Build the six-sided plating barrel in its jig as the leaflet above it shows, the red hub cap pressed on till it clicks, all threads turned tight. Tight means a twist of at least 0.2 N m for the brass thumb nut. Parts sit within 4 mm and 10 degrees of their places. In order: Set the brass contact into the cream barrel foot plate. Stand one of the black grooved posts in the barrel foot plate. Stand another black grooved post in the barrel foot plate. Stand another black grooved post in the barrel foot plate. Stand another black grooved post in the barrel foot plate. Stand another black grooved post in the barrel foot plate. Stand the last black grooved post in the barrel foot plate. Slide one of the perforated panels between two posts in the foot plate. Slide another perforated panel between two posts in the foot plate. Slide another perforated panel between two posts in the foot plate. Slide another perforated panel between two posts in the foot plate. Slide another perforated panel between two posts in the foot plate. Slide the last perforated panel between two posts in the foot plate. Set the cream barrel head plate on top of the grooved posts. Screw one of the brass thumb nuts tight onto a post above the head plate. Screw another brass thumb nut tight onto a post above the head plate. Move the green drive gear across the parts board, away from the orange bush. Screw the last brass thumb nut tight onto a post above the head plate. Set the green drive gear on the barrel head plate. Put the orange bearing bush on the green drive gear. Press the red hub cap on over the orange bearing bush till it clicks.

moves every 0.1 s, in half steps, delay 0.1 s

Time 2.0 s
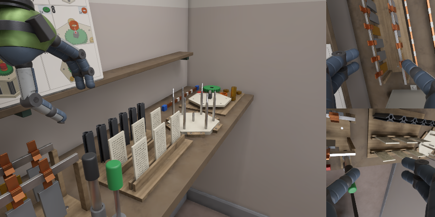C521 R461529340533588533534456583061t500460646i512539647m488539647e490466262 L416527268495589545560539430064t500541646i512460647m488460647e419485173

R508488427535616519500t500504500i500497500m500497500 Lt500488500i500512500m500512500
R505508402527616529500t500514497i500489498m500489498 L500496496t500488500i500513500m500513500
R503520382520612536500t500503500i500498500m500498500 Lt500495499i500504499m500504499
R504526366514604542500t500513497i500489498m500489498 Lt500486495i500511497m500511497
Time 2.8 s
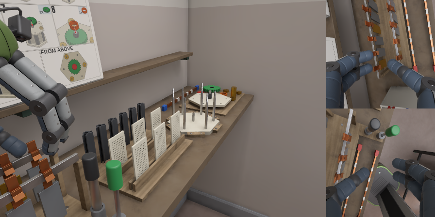C521 R462532303528596508594475479037t500473645i512527646m488527646e509484225 L416524264495588548561541432017t500517643i512482645m488482645e419486166

R507506424500536526500 Lt500506503i500496502m500496502
R505502458 Lt500505502
R502500482499508506500
hold
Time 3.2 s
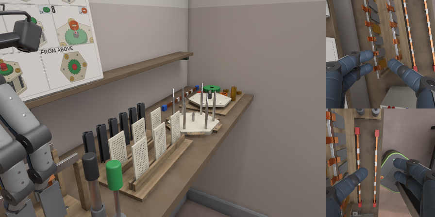C521 R463533290514599504591489460039t500471645i512528647m488528647e519486210 L416524264495588548561541432025t500522645i512479646m488479646e419486166

hold
hold
hold
hold
R502498497 L502498497
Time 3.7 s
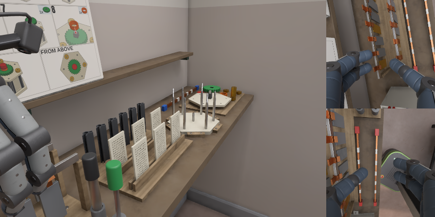C521 R463533290514599503591489459039t500471645i512528647m488528647e519486210 L416524264495588548561541432026t500522646i512479646m488479646e419486166

hold
R500498496 L500498496
hold
hold
hold
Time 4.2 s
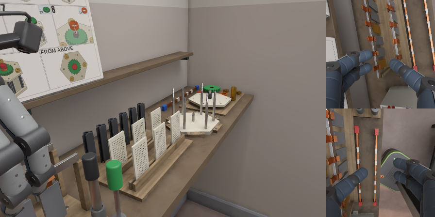C521 R463533290514599503591489459039t500471645i512528647m488528647e519486209 L416524264495588548561541432026t500522646i512479646m488479646e419486165

hold
L501500498 B500498501
B501494501
B503490502
B504486504
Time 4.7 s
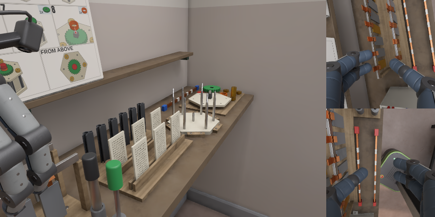C521 R464533290514599503591489460039t500471645i512528647m488528647e520486210 L416524264495588548561541432026t500522646i512479646m488479646e420486166

B504482505
B505477506
B506473506
B507470508
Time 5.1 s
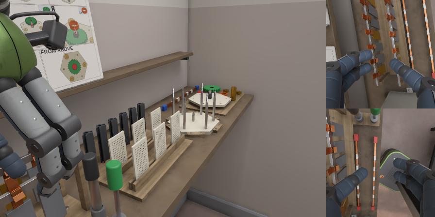C521 R468533296514599504591489461039t500471645i512528647m488528647e525486216 L422524269494588548562541433026t500522646i512479646m488479646e426486170

B508466509
B509462510
B510459510
B511456511
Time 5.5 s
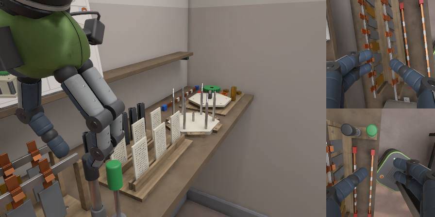C521 R478533307514599504593489464039t500471645i512528647m488528647e538486230 L432524279493588548564541435026t500522646i512479646m488479646e441486181

B512452512
B512449513
B513446514
B513444514
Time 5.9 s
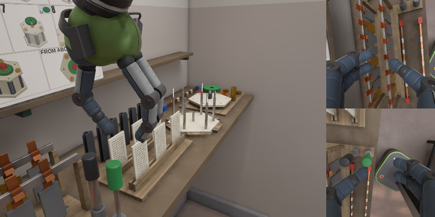C521 R488533320514599504594489467039t500471645i512528647m488528647e549486242 L443524290491588547566541437026t500522646i512479646m488479646e453486191

B514441515
B515439515
B516436516
R502500501 B516435517
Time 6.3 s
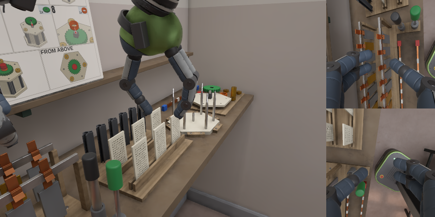C521 R501533337513599505595489471039t500471645i512528647m488528647e565486262 L457524306489588547569541440026t500522646i512479646m488479646e471486206

B516433517
B517432517
B517430518
B517429518
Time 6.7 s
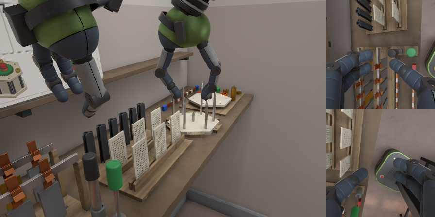C521 R516533361513599506597489477039t500471645i512528647m488528647e586486292 L475524327486588546572541444026t500522646i512479646m488479646e496486231

B517428518
B518428518
B518428519
B518428519
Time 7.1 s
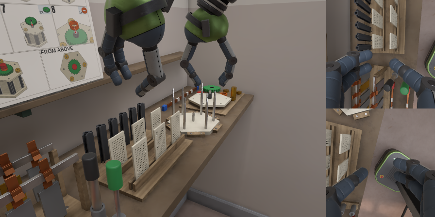C521 R530533383513599506598489482039t500471645i512528647m488528647e603486319 L490524347483588545575541448026t500522646i512479646m488479646e517486252

B518428518
B518429518
B517429518
B517430518
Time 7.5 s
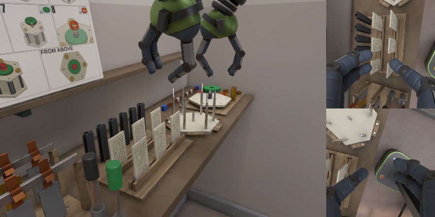C521 R541533407512599507599489487039t500471645i512528647m488528647e618486346 L504524369481588544578541452026t500522646i512479646m488479646e536486275

B517431517
B517433517
B516434517
B515436516
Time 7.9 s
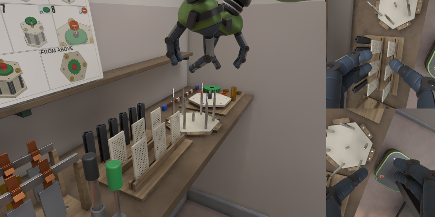C521 R551533427512599508599489492039t500471645i512528647m488528647e628486366 L514524387479588543580541456026t500522646i512479646m488479646e548486292

B515438516
B515441515
B514443515
B513446514
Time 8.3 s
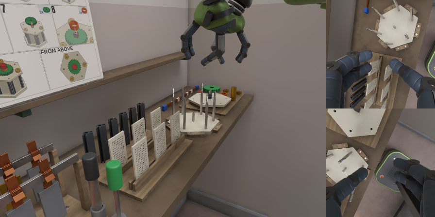C521 R560533450511599508599489497039t500471645i512528647m488528647e642486397 L526524408477588542582541460026t500522646i512479646m488479646e566486318

B512448513
B511452512
B511455511
B510458511
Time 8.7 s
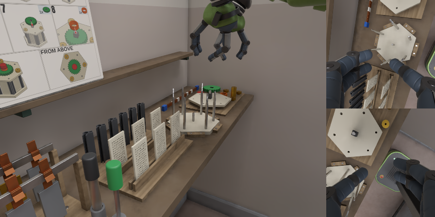C521 R565533465511599508599489500039t500471645i512528647m488528647e648486413 L532524422475588541583541463026t500522646i512479646m488479646e575486332

B509461510
B508465509
B508469508
B507473507
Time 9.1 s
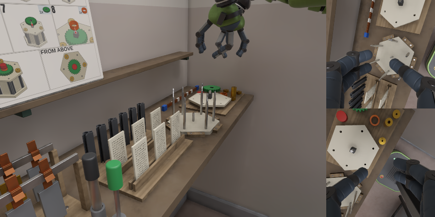C521 R569533480511599509599489503039t500471645i512528647m488528647e655486432 L538524436474588541584541466026t500522646i512479646m488479646e584486349

B505477506
B504481505
B503485504
B503489502
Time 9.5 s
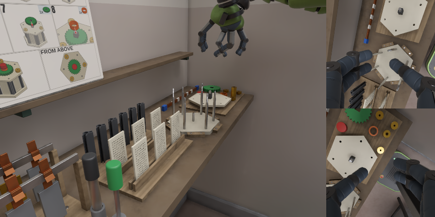C521 R571533486511599509599489505039t500471645i512528647m488528647e657486439 L540524442473588540585541467026t500522646i512479646m488479646e588486354

B502493501
hold
hold
hold
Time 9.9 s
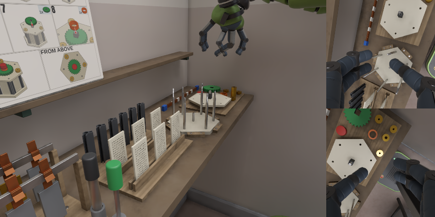C521 R571533488511599509599489505039t500471645i512528647m488528647e658486442 L541524444473588540585541467026t500522646i512479646m488479646e589486357

hold
hold
hold
hold
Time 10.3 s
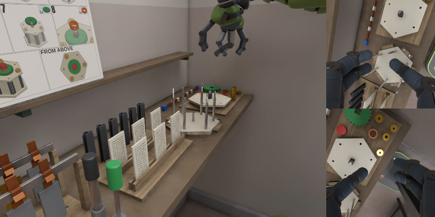C521 R571533488511599509599489505039t500471645i512528647m488528647e658486442 L541524443473588540585541467026t500522646i512479646m488479646e589486357

R510508511 L487486487502500504500
R518522521 L468474473504500509500
R527548529 L437478449503496514500
R530574531 L413492432501494517500
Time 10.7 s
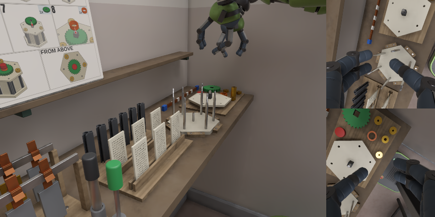C521 R573537491511599509599489505039t500471645i512528647m488528647e658486442 L536521440470586542583545468026t500523646i512479646m488479646e590486356

R531592533 L397508419497492517500
R531604533500502500500 L389514417492492516500
R528610531 L386518415488492516500
R525612528 L385520416484492514500
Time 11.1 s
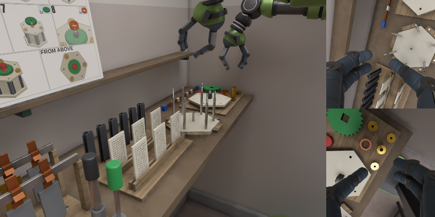C521 R578552496511599508599488505039t500471645i512528647m488528647e659486441 L519523428461584539581551470026t500523646i512479646m488479646e590486355

R517596518502498501500 L386522415483494513500
R509570508 L386520415480496509500
R503538502 L386520415480498506500
L386520415479500503500
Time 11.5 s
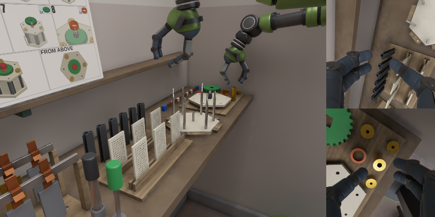C521 R580568500511599509599489505039t500471645i512528647m488528647e656486443 L497527411455585528578553466026t500523646i512479646m488479646e582485359

L386526418475502499500
L393534422474504493500
L413542439476506490500
L442546457480508490500
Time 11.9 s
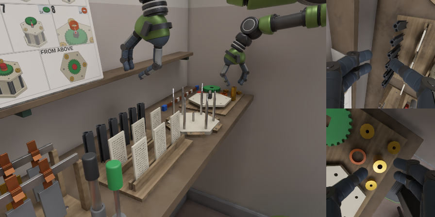C521 R580569499511599509599489505039t500471645i512528647m488528647e656486443 L480532399457589518579546459026t500523646i512479646m488479646e571483362

L470532477
L490516489494504499500
hold
hold
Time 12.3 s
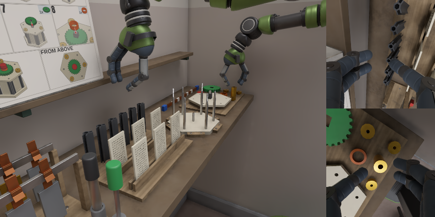C521 R580569499511599509599489505039t500471645i512528647m488528647e656486443 L474538394461591513579540453026t500523646i512479646m488479646e563481364

R503500499
hold
hold
R500500500 L499498502
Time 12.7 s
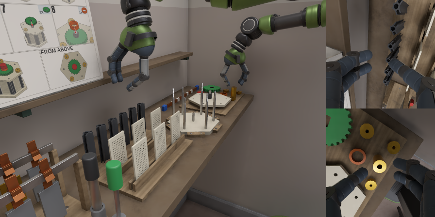C521 R580569499511599509599489505039t500471645i512528647m488528647e656486443 L474538394461591513578540453026t500523646i512479646m488479646e563481364

R500500500
hold
hold
hold
R500516500t500504500i500495500m500495500
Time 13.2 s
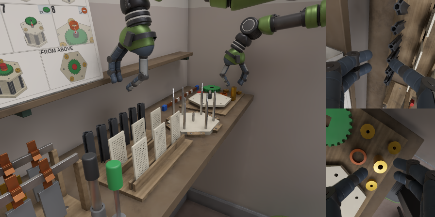C521 R580569500511599509599489505039t500471645i512528647m488528647e656486443 L474538395461591513578540453026t500523646i512479646m488479646e563481365

R499532502
R499538502t500504500i500495500m500495500
R502528501t500504500i500495500m500495500
R503514499t500504500i500495500m500495500
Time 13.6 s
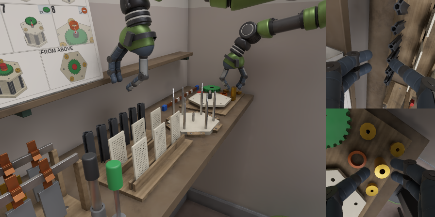C521 R580574500511599509599489505030t500475645i512523647m488523647e655486444 L474538395461591513578540453026t500523646i512479646m488479646e563481365

R503506499t500504500i500495500m500495500
Rt500504500i500495500m500495500
Rt500504500i500495500m500495500
Rt500504500i500495500m500495500
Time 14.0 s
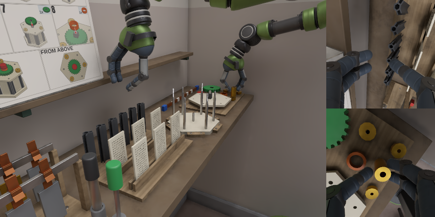C521 R580575500511599509599489505019t500481645i512517647m488517647e654486445 L474538395461591513578540453026t500523646i512479646m488479646e563481365

Rt500504501i500495500m500500499
Rt500502499i500498499m500498499
R501496498t500505498i500496498m500494498
R501476498500502500500t500508496i500493497m500491497
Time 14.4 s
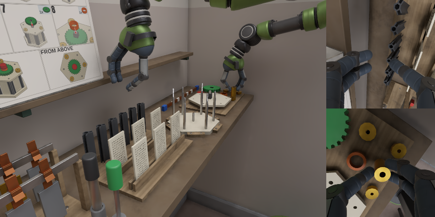C521 R580575500511599509599489505016t500482646i512515647m488517647e654486445 L474538395461591513578540453026t500523646i512479646m488479646e563481365

R500450496t500506497i500495498m500493498
R491418485t500507497i500495498m500493498
R477396469t500507498
R455396444500494500500t500508497i500495498m500492497
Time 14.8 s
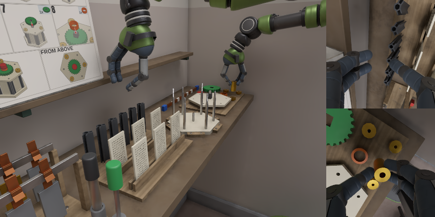C521 R578564498511599509599489504014t500483645i512514646m488515647e657486442 L474538395461591513578540453026t500523646i512479646m488479646e563481365

R436408420500488500500t500509497i500494498m500491497
R422430402500480500500
R414446392500476500500 L500498500
R412458388500474500500t500509497i500494498
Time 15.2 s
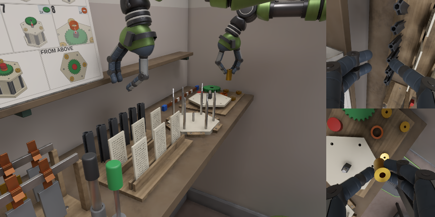C521 R568551485510599511599489512014t500483645i512513646m488515646e657486442 L474538395461591513578540453026t500523646i512479646m488479646e563481365

R411462386498476499500
R411462386497478501500
R409462385497480501500
R409462385499482502500
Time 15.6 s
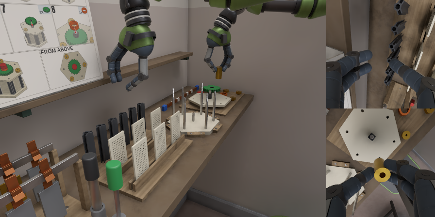C521 R550544463509599512595488528014t500483645i512513646m488515647e647486445 L474538395461591513578540453026t500523646i512479646m488479646e562481365

R411464386499484502500
R411472386499486502500
R412488388497488501500
R420528401498494499500
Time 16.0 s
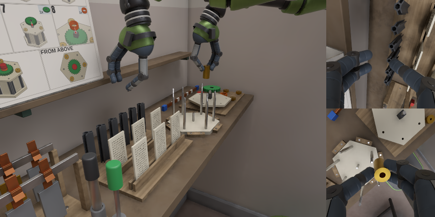C521 R536539445507599513593488535014t500483645i512513646m488515647e637484443 L474538395461591513578540453026t500523646i512479646m488479646e563481365

R438570419500502500500
R463606449499508502500
R484622476499510502500
R499608494499510502500
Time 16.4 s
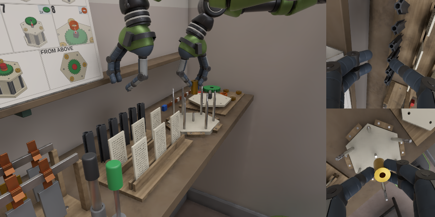C521 R525552432509599512593488534014t500483645i512513646m488515647e623480439 L473538394461591513579540453026t500523646i512479646m488479646e563481365

R503582502
R505546503
hold
hold
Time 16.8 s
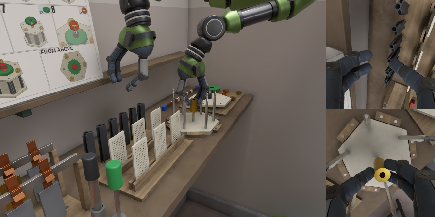C521 R525566431509599512594488531014t500483645i512513646m488515647e618478439 L474538395461591513578540453026t500523646i512479646m488479646e563481365

hold
hold
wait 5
R503498502496502500500
R502498504491504499500
